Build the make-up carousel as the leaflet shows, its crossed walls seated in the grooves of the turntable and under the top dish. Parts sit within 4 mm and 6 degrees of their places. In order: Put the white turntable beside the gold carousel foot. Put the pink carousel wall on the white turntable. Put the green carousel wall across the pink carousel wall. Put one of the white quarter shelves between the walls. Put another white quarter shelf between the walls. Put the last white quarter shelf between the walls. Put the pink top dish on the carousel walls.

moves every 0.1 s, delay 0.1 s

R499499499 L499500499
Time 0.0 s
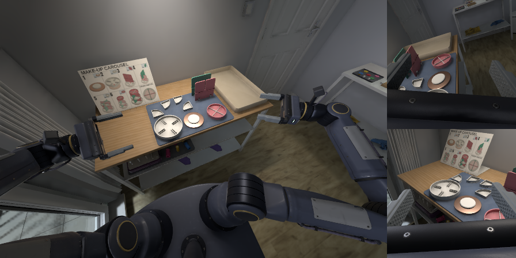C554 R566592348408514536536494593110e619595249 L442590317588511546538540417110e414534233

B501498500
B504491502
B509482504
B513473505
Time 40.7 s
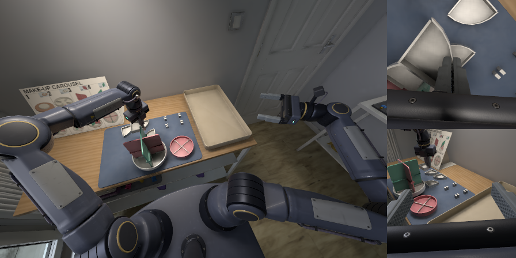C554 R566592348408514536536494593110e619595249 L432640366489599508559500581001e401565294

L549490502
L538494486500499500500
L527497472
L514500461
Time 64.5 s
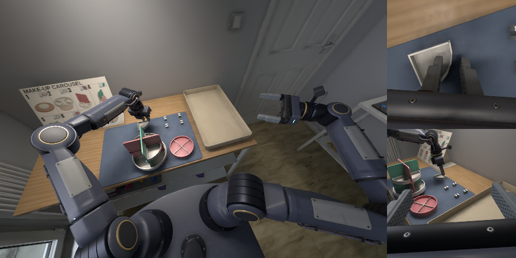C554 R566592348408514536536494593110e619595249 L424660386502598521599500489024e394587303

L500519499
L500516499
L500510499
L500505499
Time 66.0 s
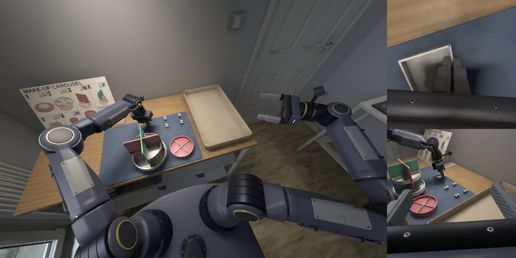C554 R566592348408514536536494593110e619595249 L424668386502598520600500490002e394590304

hold
L500492497501501500500
L500483495501503500500
L498476486500507500500
L498472476499512500500
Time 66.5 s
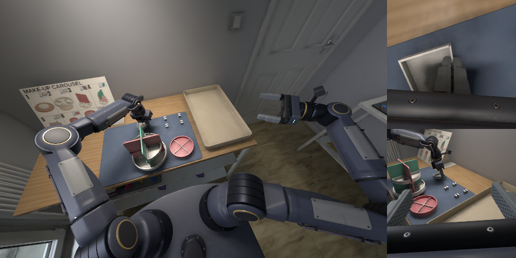C554 R566592348408514536536494593110e619595249 L424663385503598521599500487002e392586301

L497468468500516500500
L498465463500519500500e480480469
L499464461499519500500
L500463459499520500500
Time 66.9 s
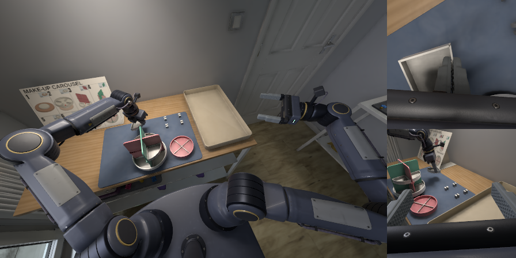C554 R566592348408513536536494593110e619595249 L423649371507598520593501463002e384577288

L501463458500520500500
L502463457500520500500
L503466458499519500500
L505466456499520499500
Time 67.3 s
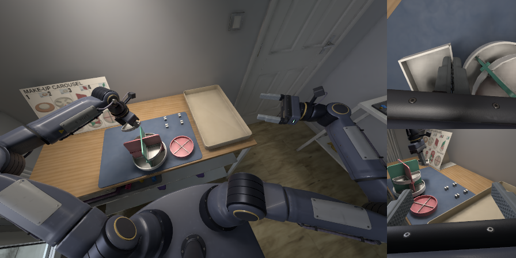C554 R566592348408513536536494593110e619595249 L424636356512598518580501440002e381570276

L507468455499520499500
L508471454499519500500e497487465
L510475452499520500500
L512479451500520500500
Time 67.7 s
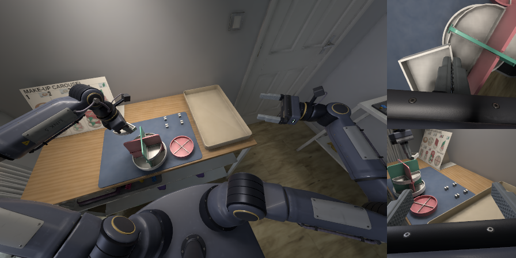C554 R566592348408513536536494593110e619595249 L426622337516598513560501420002e379562261

L514484450500520500500
L514491450499519499500
L514502452499519499500
L513514458499519500500
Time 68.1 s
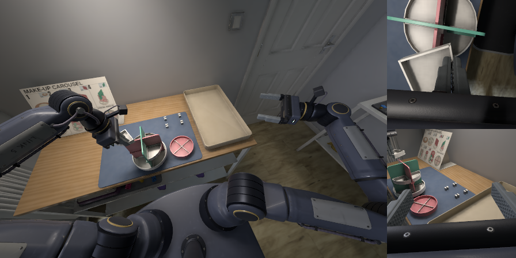C554 R566592348408513536536494593110e619595249 L433616313519598507530501405002e378559242

L509528476499518500500
L506538494499518499500
L505538506500516499500
L504534510500513500500
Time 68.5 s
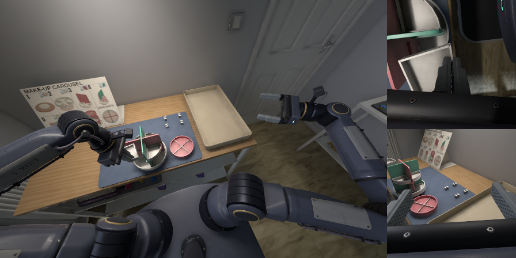C554 R566592348408514536536494593110e619595249 L436629305520598501503500400002e373567248

L502523509500509500500
L501514506500505500500
L501506502501502500500
hold
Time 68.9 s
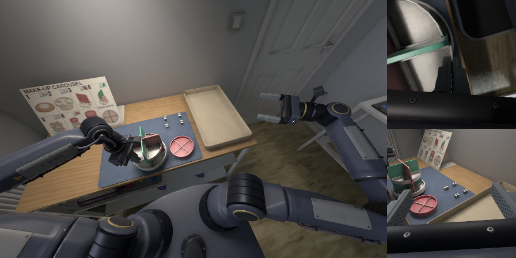C554 R566592348408514536536494593110e619595249 L438638309520598498492500400002e371571254

hold
L499499500500500500500
hold
hold
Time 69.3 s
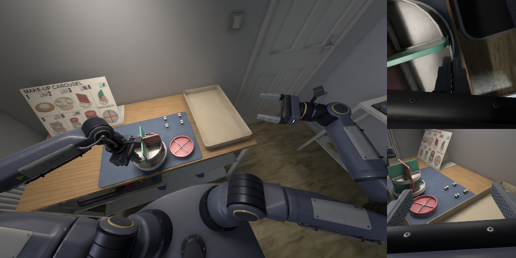C554 R566592348408514536536494593110e619595249 L438638309520598498491500400002e371571254

L499500500
L499501502
L499503504
L499504504
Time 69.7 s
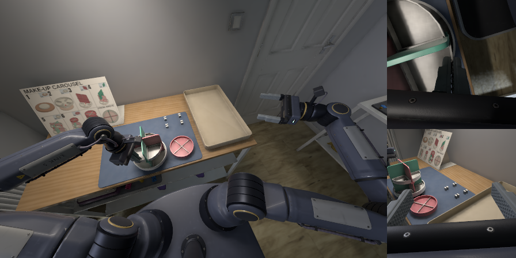C554 R566592348408514536536494593110e619595249 L437638310520598498491500400002e371572255

L500506503
L500507501
L500507499501500500500
L499505499
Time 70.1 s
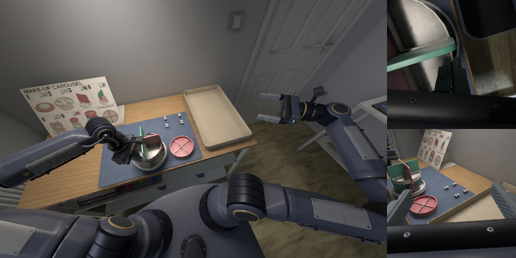C554 R566592348408514536536494593110e619595249 L437641311520598498491500400002e371573257

hold
hold
L500500499
hold
L500500499500500500523
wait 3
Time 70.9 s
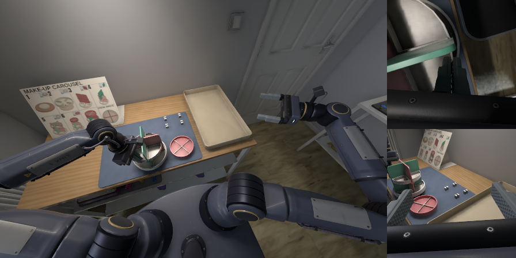C554 R566592348408514536536494593110e619595249 L437642311520598499491501400002e371573257

hold
hold
hold
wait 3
L499493499
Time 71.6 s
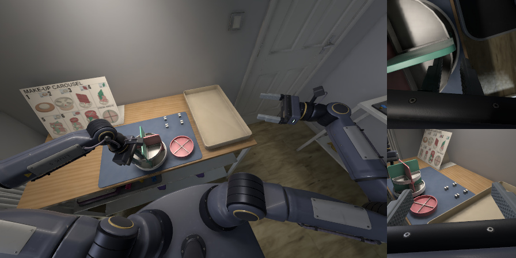C554 R566592348408514536536494593110e619595249 L437642311520598499491501400025e371573257

L499486498
L500484490e500496489
L502486481e500495483
L509491473500499499500
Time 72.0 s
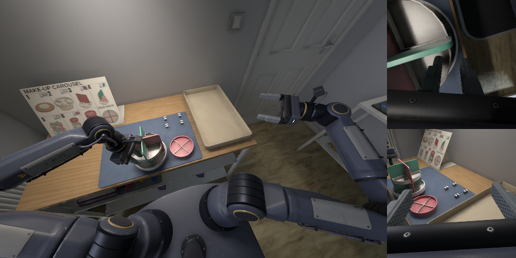C554 R566592348408514536536494593110e619595249 L438637308520598499491501400025e371571252

L518494471500498498500
L532497482499496497500
L543500498499495496500
L547504513500494495500
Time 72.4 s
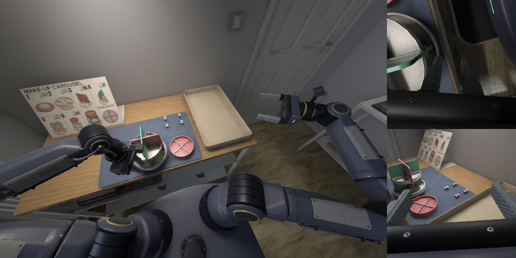C554 R566592348408514536536494593110e619595249 L448635300523597500496501400025e375566254

L546508522500493494500
L542514527500493494500
L539519530500492494500
L536523531501491493500
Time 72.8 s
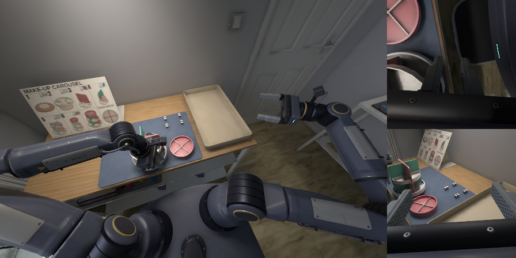C554 R566592348408514536536494593110e619595249 L467640309531595502506500400025e383566275

L534525532501491493500
L529524529501492494500
L524521525502493495500
L516515518502495496500
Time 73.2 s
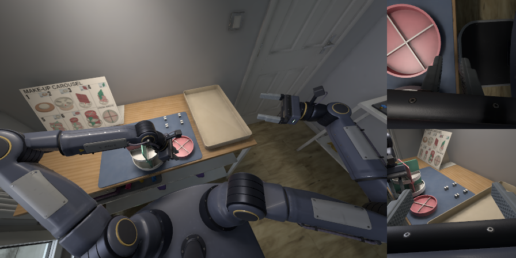C554 R566592348408514536536494593110e619595249 L482650321539592506518499402025e391571291

L509509511501497497500
L504504505
L501501501501499500500
hold
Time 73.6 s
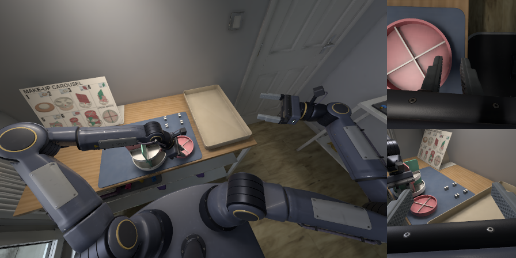C554 R566592348408514536536494593110e619595249 L486654326541591509522499402025e393573294

hold
L499504499
L499509499
L499516498
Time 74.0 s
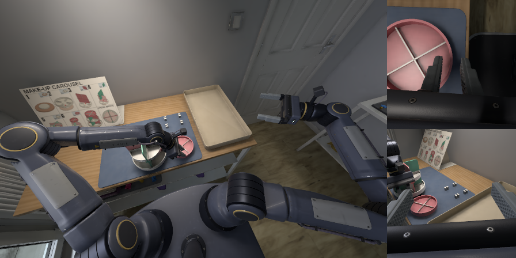C554 R566592348408513536536494593110e619595249 L486654326541591509522500403025e393573294

L499520498
L500519499
L500517499e501511508
L499510498
